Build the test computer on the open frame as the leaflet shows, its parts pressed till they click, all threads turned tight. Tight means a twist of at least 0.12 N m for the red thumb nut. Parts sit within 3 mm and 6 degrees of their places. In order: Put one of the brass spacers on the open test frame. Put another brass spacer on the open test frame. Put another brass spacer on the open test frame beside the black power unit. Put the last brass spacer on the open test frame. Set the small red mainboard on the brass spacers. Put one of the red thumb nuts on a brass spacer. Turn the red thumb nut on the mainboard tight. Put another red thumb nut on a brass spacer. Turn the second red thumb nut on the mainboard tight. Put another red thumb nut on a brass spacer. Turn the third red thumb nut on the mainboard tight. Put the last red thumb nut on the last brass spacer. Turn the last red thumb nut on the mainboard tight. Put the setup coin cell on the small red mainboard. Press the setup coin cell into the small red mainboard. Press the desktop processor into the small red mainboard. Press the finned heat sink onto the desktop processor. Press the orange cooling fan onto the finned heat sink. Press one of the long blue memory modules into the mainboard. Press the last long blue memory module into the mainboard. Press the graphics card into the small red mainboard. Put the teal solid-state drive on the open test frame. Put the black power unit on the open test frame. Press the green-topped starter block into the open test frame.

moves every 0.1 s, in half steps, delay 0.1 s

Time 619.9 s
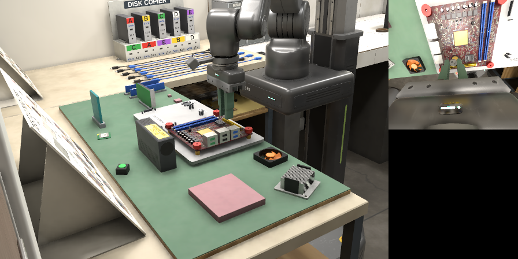C524 R519600490500600500453500588017e552462525

R505534509
R502520503
hold
hold
hold
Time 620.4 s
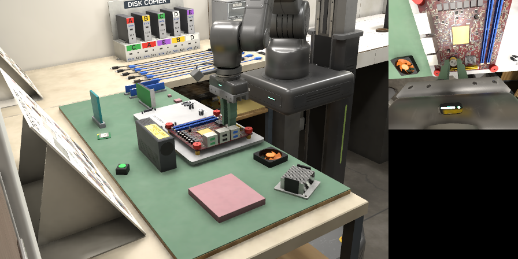C524 R520607491500600500451500587017e550465520

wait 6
R501504502
R500508500
R498510501
R499510503
hold
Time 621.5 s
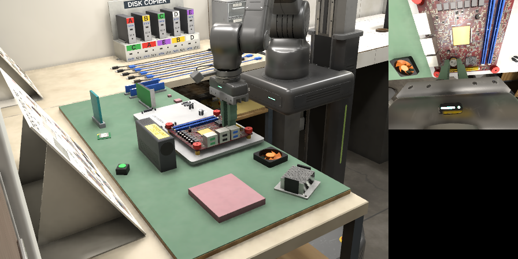C524 R520608491500600500451500587017e550466519

R501502502
hold
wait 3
R501500502500498500510
R501500502500498500509
hold
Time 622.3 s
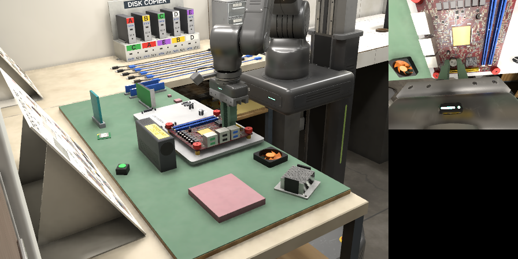C524 R520609491500600500450500587017e549466518

hold
hold
hold
hold
R499494503
R499488503
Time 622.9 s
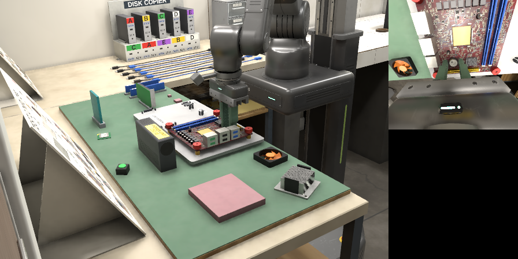C524 R520609491500600500450500587026e549467518

R501490502
R501494502
hold
hold
R501498502500500500484
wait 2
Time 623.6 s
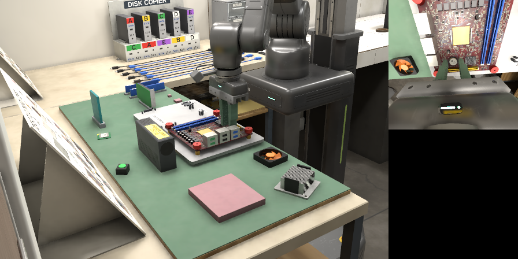C524 R520607491500600500450500587026e550465519

hold
hold
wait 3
R501506502
R501512502
R499518503
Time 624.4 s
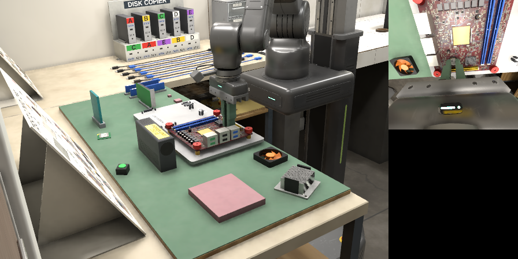C524 R520608491500600500450500587010e550466519

R499522503
R499528503
R499530503
R499532503
hold
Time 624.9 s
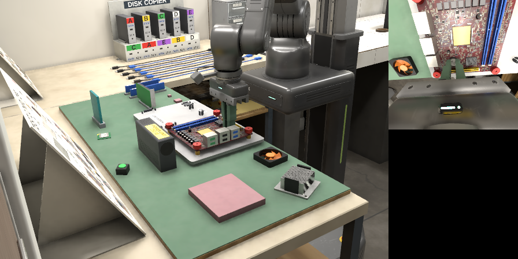C524 R520609491499600499450500587010e549466518

hold
R499518503
R499508503
R499502503
R499500503
hold
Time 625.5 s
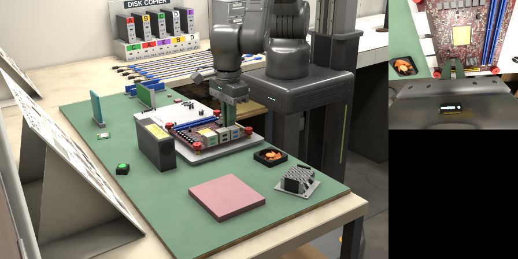C524 R520609491500600500450500587010e549466518

hold
R499490503
R495478503
R476468507500494500500
R455466510500486500522
R429474513500478500500
R413484517500470500500
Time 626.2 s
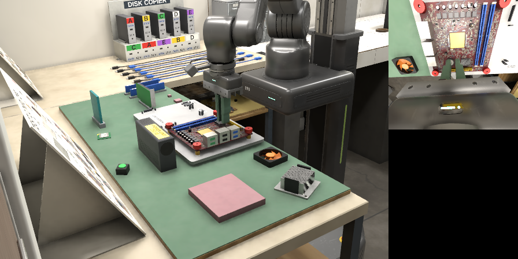C524 R514603492500600500446500584010e548463523

R409494518500464500500
R415500516500464500500
R421500515500464500500
R423500514501462502500
R426500515501462502500
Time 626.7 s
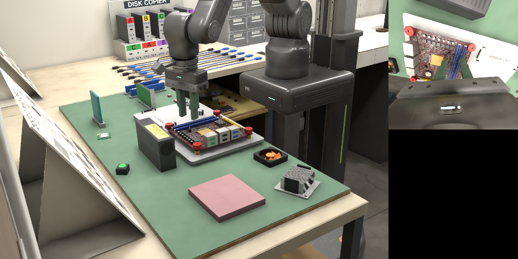C524 R491601496501600500422501563032e535466526

R428500516498464501500
R428500516498464501500
R427500514501464502500
R427502514501464502500
R427500514500464500500
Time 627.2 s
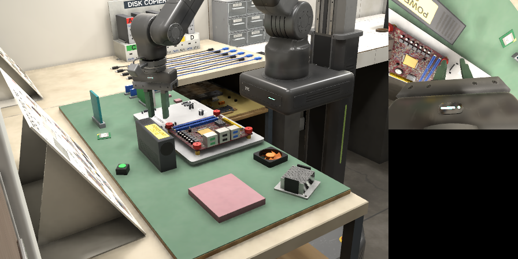C524 R469601500500600500404500529032e522473528

R426500515500464500500
R421500515498464501500
R417504515498464501500
R413506517501464502500
R417514515501468502500
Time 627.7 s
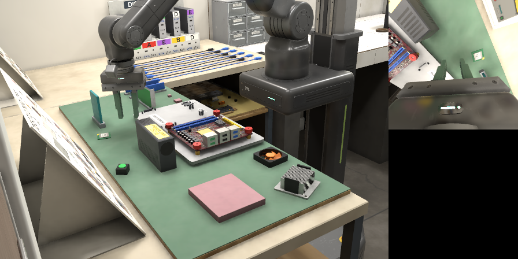C524 R449602504501600499400501498032e512480530

R427524514500474500500
R446534510500482500500
R467538507499490503500
R486530503499496503500
R497518499
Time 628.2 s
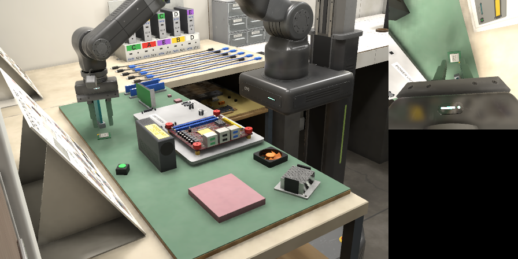C524 R432610507501600500403501477032e500492530

hold
R503500501
R501498502
hold
hold
hold
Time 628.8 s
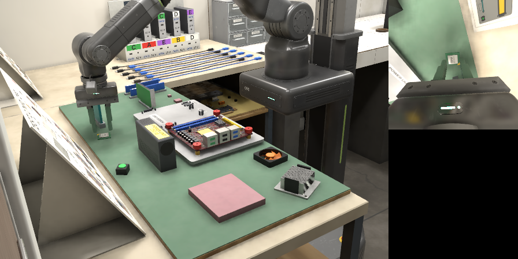C524 R431612507500600500403500477032e499493529

R503498501
R503498498
hold
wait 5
R502510503
R502520503
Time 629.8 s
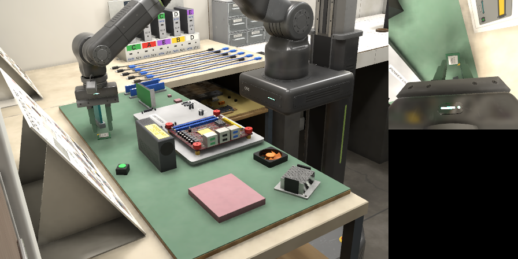C524 R431612507500600500403500477032e499493529

R501518502
R501510502
R503506501
hold
hold
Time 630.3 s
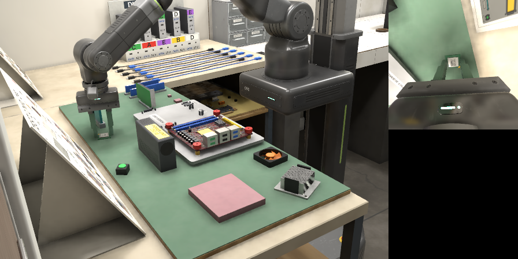C524 R431616507500600500403500477032e497495529

R501498502500498500468
hold
R501498502500500500500
hold
hold
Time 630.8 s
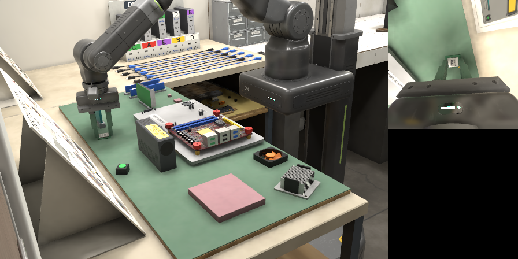C524 R431616507500600500403500476025e497495529

hold
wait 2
R502488499
R504474500500502500500
R515452498500510500500
R527438494500520500500
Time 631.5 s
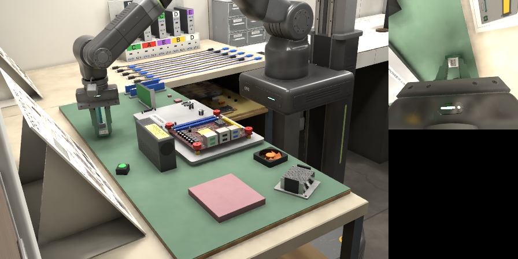C524 R432613507500600500403500478025e498494529

R545438490500536500500
R559446487500550500500
R564458487500560500500
R563470485500564500500
R559480487499566498500
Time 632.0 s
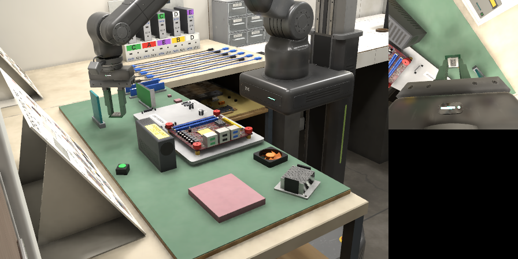C524 R446599504500600500402500520025e510480530

R558484488499568498500
R555486487500568500500
R553486488500568500500
R553486488500568500500
R551486489499568498500
